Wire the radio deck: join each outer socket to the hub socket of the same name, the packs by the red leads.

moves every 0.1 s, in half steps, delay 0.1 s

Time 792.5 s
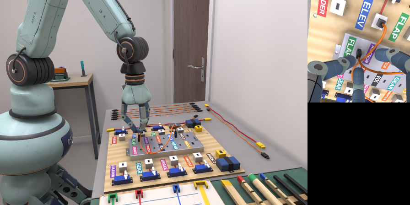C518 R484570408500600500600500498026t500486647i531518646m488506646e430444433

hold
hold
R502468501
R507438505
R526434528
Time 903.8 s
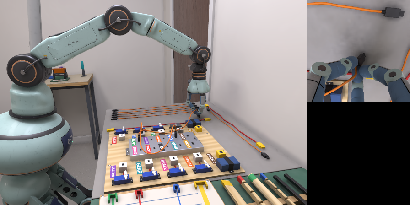C518 R546581469500600500596500474006t500490647i498511644m489504648e467485457

Rt500512495i507497501m504499498
R503506499t500510494i505498501m506496497
Rt500507493i505496501m508493495
Rt500503493i503496500m509490494
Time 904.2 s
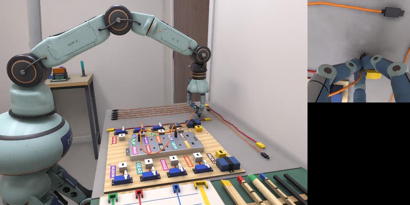C518 R546581469500600500596500474004t500497646i511507647m490508648e467485457

Rt500500494i500496500m510487493
hold
Rt500499504i492505499m502500501
Rt500506503i489509498m502504502
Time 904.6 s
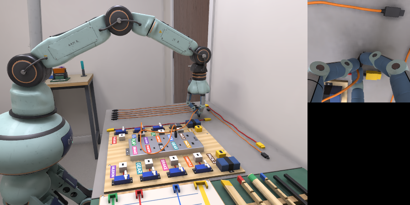C518 R546581469500600500596500474005t500492643i514502647m491502646e467486457

Rt500512500i497505499m503507502
Rt500509501i505499500m505507500
Rt500506500i515491500m506503497
Rt500501499i517490500m506498495
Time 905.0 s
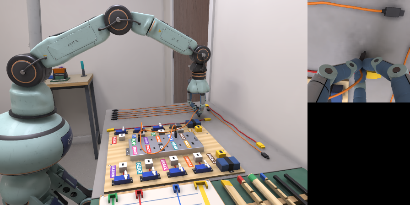C518 R546580469500600500596500474003t500498646i509510647m490509649e467485457

Rt500494498i515488500m503494497
Rt500491497i501497500m502489496
Rt500491496i493502501m503485495
Rt500490496i490505500m505486494
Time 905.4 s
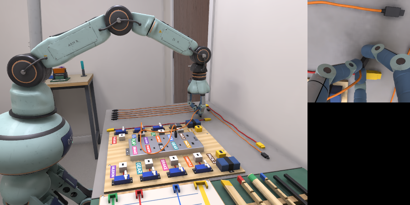C518 R546581469500600500596500474013t500495645i526497647m490507647e467485457

Rt500494498m506489495
Rt500501502m508496497
Rt500505503m509505499
hold
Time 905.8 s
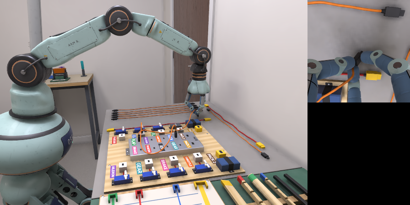C518 R546581469500600500596500474012t500486643i516502647m490497645e467486457

hold
hold
hold
R500494500
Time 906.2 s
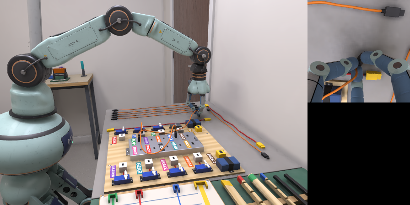C518 R546581469500600500596500474008t500490645i516503647m491502647e467486457

R500486500
R500484500m501503499
R500484500m502506499
Rt500501501m502508498
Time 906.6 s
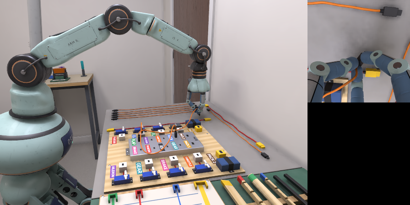C518 R546579469500600500596500474008t500491645i516503647m491502647e467484457

Rm503508498
Rm502504499
Rm500498501
Ri499502500m499495501
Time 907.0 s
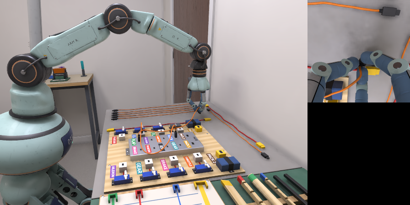C518 R546578469500600500596500474009t500491646i516503647m493511645e467484457

Rm499494501
Ri499502500
hold
Rm500499500
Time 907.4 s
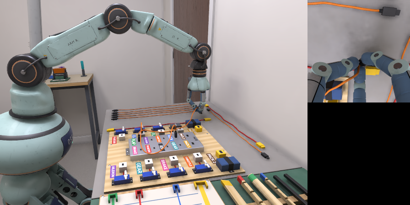C518 R546578469500600500596500474007t500491646i515504647m492506647e467484457

hold
Ri496502499
Ri492499499
hold
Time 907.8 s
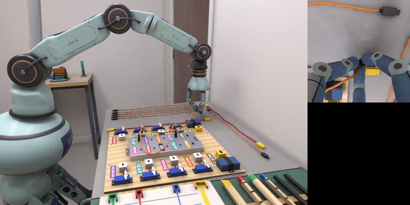C518 R546578469500600500596500474007t500491646i515505647m492506647e467484457

Ri491497499
Ri488496498m500498499
Ri487497497
Ri488497496m501497499
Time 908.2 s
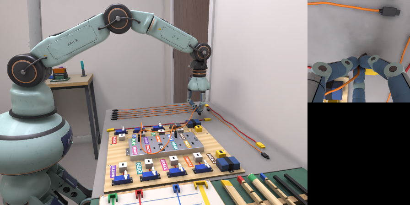C518 R546578469500600500596500474003t500491646i507504647m491506647e467484457

Rt500501500i493498497m503497499
Ri501500499m505498498
Ri504500500m508498498
Rm509499497
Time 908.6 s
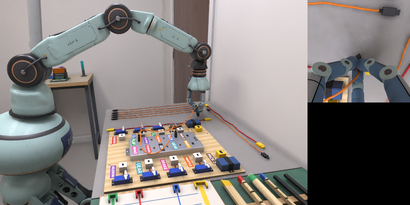C518 R546578469500600500596500474001t500490647i503503647m490504647e467484457

Rm509500496
Ri501500499m503501498
Rm501501499
Rm500500499
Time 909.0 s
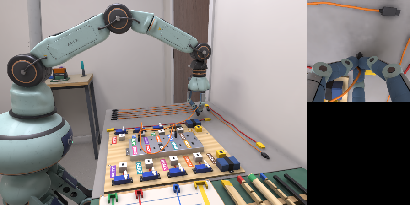C518 R546578469500600500596500474001t500491647i507504647m492505647e467484457

hold
Rt500501500
Rm501498499
hold
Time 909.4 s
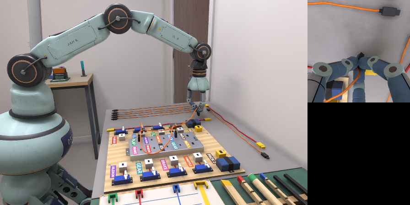C518 R546578469500600500596500474003t500491647i507504646m491506647e467484457

Rm501499500
hold
Rm503498500
hold
